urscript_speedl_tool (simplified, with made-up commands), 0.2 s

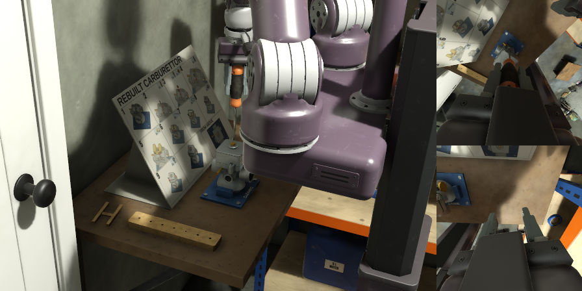R 139 680 1517, 0 100 -1, 18 1 98, 50. L 60 591 1366, -1 100 -1, 100 1 5, 33. Base. Camera 852, 1 48 88, 100 -3 0

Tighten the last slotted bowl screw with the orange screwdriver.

right: speedl(in_tool([0.000, 0.000, 0.000, 0.00, 0.00, 0.00]), a=5)
right: rq_move(120)
left: speedl(in_tool([-0.001, 0.000, -0.015, 0.02, 0.01, 0.90]), a=5)
left: rq_move(192)
set_base([0.000, 0.000, 0.00])
